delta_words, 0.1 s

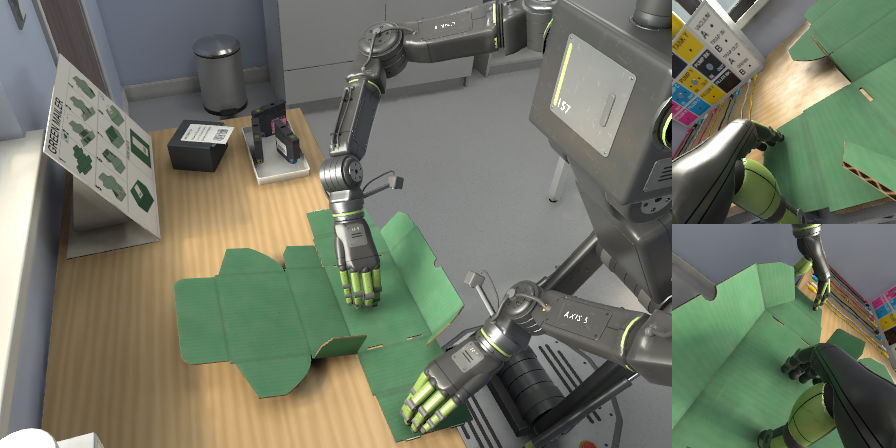R 45 824 750, 0 100 -1, 27 -1 -96, 74, tips 16 1 124, 21 91 126, 5 89 125, -12 91 122, -28 92 108. L 155 834 502, -14 99 -7, 88 16 44, 96, tips 15 12 123, 21 -105 125, 4 -108 125, -12 -107 121, -28 -105 102. Base. Camera 1641, -1 66 75, 100 1 0

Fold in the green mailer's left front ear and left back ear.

R down 12 away 2 tipaway 0 close 1t499503501i501501500m499505501r500500500l499501500 L right 2 up 8 away 1 tipright 1 close 1t500500500i500499500m501505502r500500500l500500500 B500500500
